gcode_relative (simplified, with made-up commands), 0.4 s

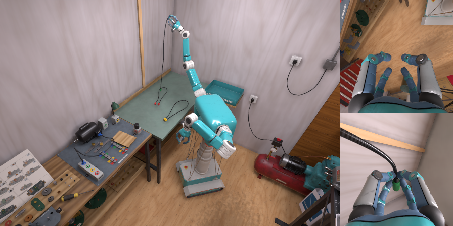R 273 -712 1722, 65 -48 59, -70 -7 71, 14, tips 0 -10 121, 10 0 122, 0 17 124, -18 0 123. L 403 292 1154, 24 1 -97, -68 -71 -18, 34, tips 0 23 123, 24 0 123, 0 -24 123, -24 0 123. Base. Camera 745 1172 2226, -20 -73 -65, -97 24 4

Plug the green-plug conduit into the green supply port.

T1 G91 G1 X0.0 Y0.0 Z0.0 A0.0 B0.0 C0.0 S0.1
T2 G91 G1 X0.0 Y0.0 Z0.0 A0.0 B0.0 C0.0 S33.5
